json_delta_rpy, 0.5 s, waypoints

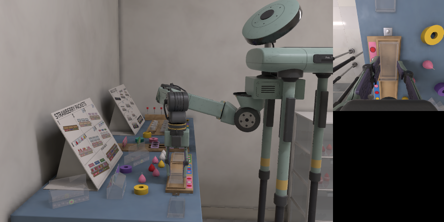R 524 313 54, 0 0 -100, 100 -1 0, 43. Base. Camera 491 1389 447, 6 -98 -16, -100 -7 1

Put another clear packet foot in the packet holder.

{"arm": {"position": {"x": -1.1, "y": -0.9, "z": -13.3}, "grip": 0.33}, "base": {"forward": 0.1, "left": 0.0, "turn_left": 0.0}}
